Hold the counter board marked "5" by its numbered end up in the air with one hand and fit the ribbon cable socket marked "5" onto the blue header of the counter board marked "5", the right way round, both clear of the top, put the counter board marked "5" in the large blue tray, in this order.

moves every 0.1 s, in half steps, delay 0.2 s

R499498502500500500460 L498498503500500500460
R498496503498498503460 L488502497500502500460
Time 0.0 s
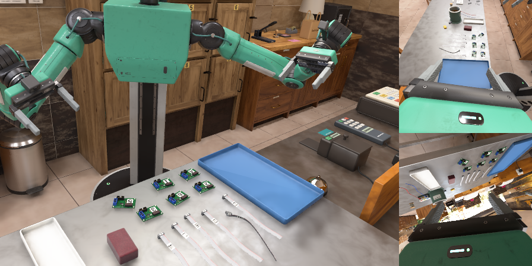C528 R420600438576553462557476579110e351636519 L583574481441558444438512578110e615598586

R498496508494492506460 L470510491501504498460
R496492510489486510460 L450520481503506495480
R497490512485482517464 L432530472503508495500
R496488514483480520500 L419534467503510495500e496500453
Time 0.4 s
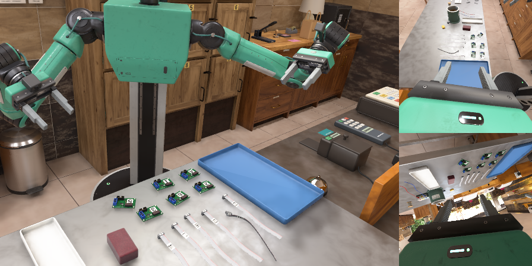C528 R420599438575555463554480582060e350635518 L579576479441559446440512579059e615598585

R498488515483478520500 L413536465503512495500e488518436
R498486515483478520500 L413538465504512493500e478530425
R497486517482478522500 L412538464506510494500
R497486517480478521500 L410538463506512494500
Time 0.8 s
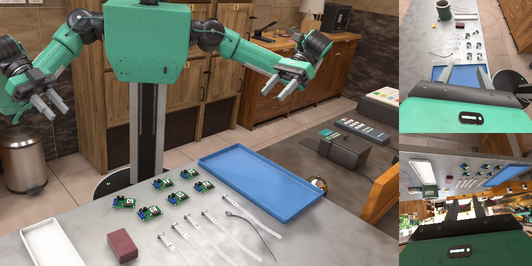C528 R420597441572561468542498591034e347630515 L561584471439564453447512584058e614597576

R498488515480478521500 L412538464504512493500
R496486514482478522500 L414538464503510495500
R497486517482476522500 L413538465503510495500
R497484517482476522500 L413538465504512493500
